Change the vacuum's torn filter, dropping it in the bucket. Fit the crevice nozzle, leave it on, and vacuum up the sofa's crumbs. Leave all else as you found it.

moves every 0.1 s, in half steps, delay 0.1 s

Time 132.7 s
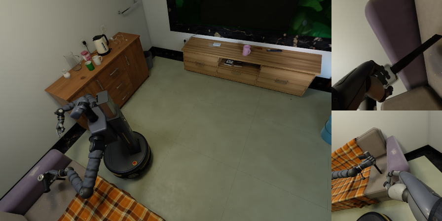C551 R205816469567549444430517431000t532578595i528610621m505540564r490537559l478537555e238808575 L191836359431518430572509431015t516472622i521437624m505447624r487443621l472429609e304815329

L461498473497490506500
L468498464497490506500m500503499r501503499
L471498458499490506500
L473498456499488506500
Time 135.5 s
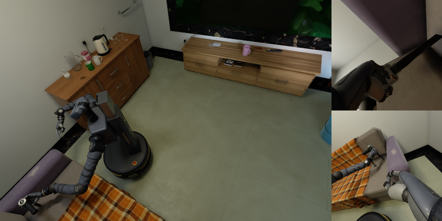C551 R204816469567549444430517431000t532578595i528610621m505540564r490537559l478537555e238808575 L172836309465497406591522465015t516472622i521437625m505447624r487442622l472429609e291821336

L553494481505496491500
L554496489505498491500
L557496497505500489500
L551494513508504487500
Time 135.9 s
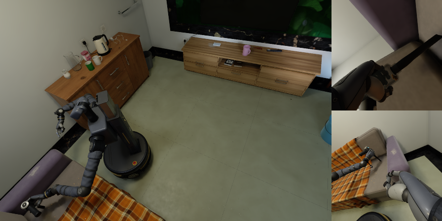C551 R204816469567549444430517431000t532578595i528610621m505540564r490537559l478537555e238808575 L184835305466503406593518467015t516472622i521437625m505447624r488442622l472429609e302817331

L542494521507506489500
L533498498503500492500
L527500465500492498500
L524498451500488502500
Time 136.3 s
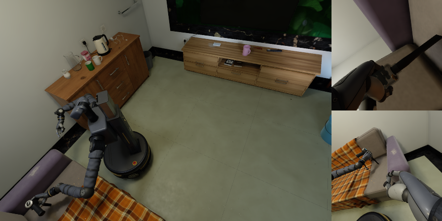C551 R205816469567549444430517431000t532578595i528610621m505540564r490537559l478537555e238808575 L193835306466508406593513467015t516472622i521437625m505447624r488442622l472429609e309813328

L527498449498488502500e509490495
L528498453498488502500e513486494
L532498458500490500500
L539496465502490498500
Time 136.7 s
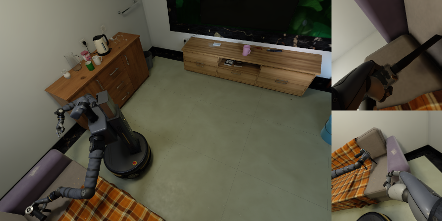C551 R205816469567549444430517431000t532578595i528610621m505540564r490537559l478537555e238808575 L199835295474507404596514475015t516472622i521437625m505447624r488442622l472429609e312811327

L546496470502492496500
L548498472502492496500
L543498477502494496500
L525498509502502496500
